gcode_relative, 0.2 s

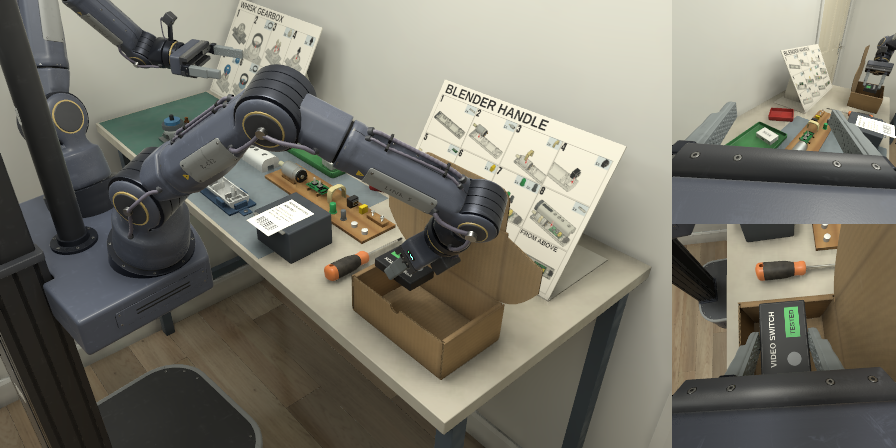R 317 -558 114, 7 62 -78, 99 -10 1, 55. L 457 123 263, 47 -88 -7, -88 -47 -6, 110. Base. Camera -339 -1097 766, 56 61 -56, 72 -69 -3

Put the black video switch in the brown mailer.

T1 G91 G1 X4.9 Y-2.3 Z-19.6 A-0.3 B0.4 C0.0 S47.0
T2 G91 G1 X-0.3 Y0.4 Z0.1
